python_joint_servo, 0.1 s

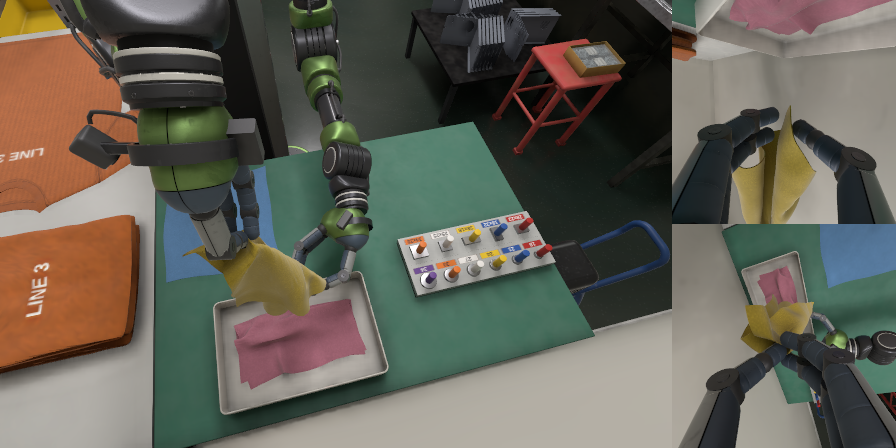R joints -27 56 82 -25 -99 -155, 696 37 408, 8 0 -100, -98 18 -8, 0, tips 0 -6 145, 12 5 148, -12 3 147. L joints -2 2 93 27 -14 -124, 678 93 153, 65 -74 -17, 75 66 0, 15, tips 0 17 145, 12 -13 147, -12 -16 147. Torso joints 631. Base. Camera 861 95 707, -45 11 -89, 24 97 0
right.servo_j([-0.475, 0.983, 1.432, -0.444, -1.726, -2.703])
right.gripper.move(0.000)
right.move_thumb(0.000, -0.006, 0.145)
right.move_index(0.012, 0.005, 0.148)
right.move_middle(-0.012, 0.003, 0.147)
left.servo_j([-0.028, 0.039, 1.623, 0.469, -0.249, -2.157])
left.gripper.move(0.015)
left.move_thumb(0.000, 0.017, 0.145)
left.move_index(0.012, -0.013, 0.147)
left.move_middle(-0.012, -0.016, 0.147)
torso.move(0.631)
base.move(0.000, 0.000, 0.000)

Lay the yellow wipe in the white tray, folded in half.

right.move_thumb(0.000, 0.010, 0.137)
right.move_index(0.012, -0.010, 0.140)
right.move_middle(-0.012, -0.011, 0.140)
left.gripper.move(0.005)
left.move_thumb(0.000, 0.012, 0.145)
left.move_index(0.012, -0.007, 0.147)
left.move_middle(-0.012, -0.011, 0.147)
